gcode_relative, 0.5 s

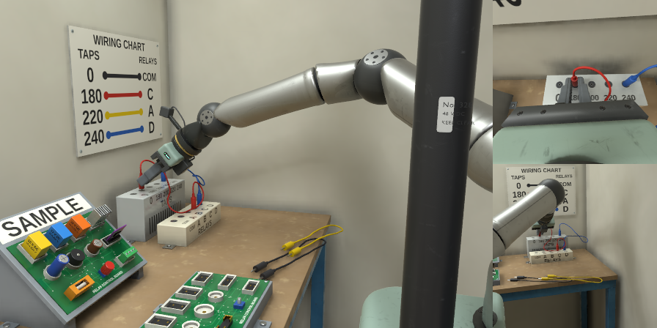R 352 731 128, -5 77 -63, 100 7 0, 11. Base. Camera -525 201 343, 94 30 -18, 30 -95 0

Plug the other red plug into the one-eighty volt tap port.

G91 G1 X0.1 Y-0.5 Z-6.0 A0.0 B0.0 C0.0 S0.0
